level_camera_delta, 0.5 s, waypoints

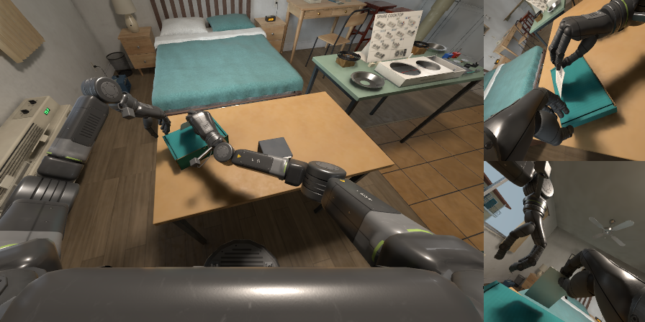R -200 436 496, -54 47 70, -29 -88 37, 0, tips 16 46 122, 22 55 126, 8 55 126, -11 44 119, -27 51 109. L -324 466 461, -10 99 -10, -71 -14 -69, 23, tips 15 -28 125, 21 -66 125, 4 -66 126, -13 -66 122, -27 -69 109. Base. Head 0 54. Camera 1410, 0 82 57, 100 0 0

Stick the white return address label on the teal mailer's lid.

R513557482500501500500t503531481i497473486m497484490r500500500l500500500 L532514531500500500501t500500500i500500500m500500500r500500500l500501500
